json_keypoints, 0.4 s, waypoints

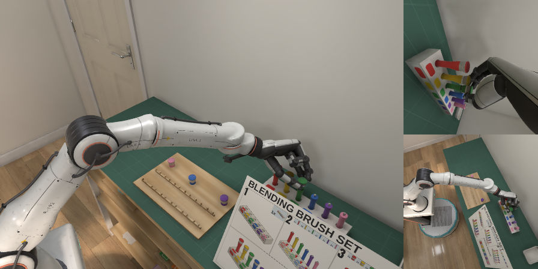R 898 -155 129, 23 -76 -60, 96 27 4, 21, tips 20 47 176, 34 88 177, 9 90 177, -14 61 79, -31 60 72. Camera 307 -573 856, 37 69 -62, 86 -50 -4
{"arm": {"points": [869.8, -63.0, 201.0, 878.1, -159.9, 128.0, 917.2, -149.2, 129.4], "thumb": [20.2, 46.8, 175.8], "index": [33.6, 87.6, 177.3], "middle": [8.9, 89.7, 177.5], "ring": [-14.0, 60.9, 79.2], "little": [-31.2, 59.8, 72.3]}}

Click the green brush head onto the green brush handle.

{"arm": {"points": [869.8, -64.1, 191.3, 885.1, -159.1, 118.4, 910.1, -152.2, 119.3], "thumb": [22.3, 70.7, 167.8], "index": [31.4, 76.7, 173.4], "middle": [8.3, 75.7, 172.2], "ring": [-14.4, 60.6, 79.3], "little": [-30.4, 59.3, 72.6]}}
